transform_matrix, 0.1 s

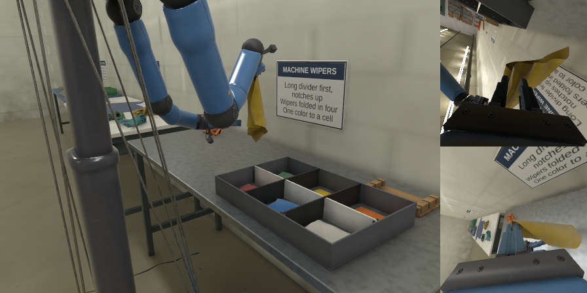R 576 187 416, 53 73 -42, 33 -64 -69, 2. L 537 258 198, 44 -90 6, 88 42 -21, 26. Base. Camera -247 -909 512, 49 82 -29, 85 -52 -5
right matrix: 0.780 0.328 0.533 0.576 -0.231 -0.641 0.732 0.187 0.582 -0.694 -0.424 0.416; gripper: 0.002
left matrix: -0.167 0.882 0.441 0.537 -0.146 0.421 -0.896 0.258 -0.975 -0.214 0.058 0.198; gripper: 0.026
base: 0.000 0.000 0.000

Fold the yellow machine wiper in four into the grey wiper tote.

right matrix: 0.780 0.331 0.531 0.576 -0.228 -0.640 0.734 0.187 0.582 -0.694 -0.424 0.417; gripper: 0.000
left matrix: -0.166 0.882 0.441 0.538 -0.146 0.420 -0.896 0.258 -0.975 -0.213 0.059 0.199
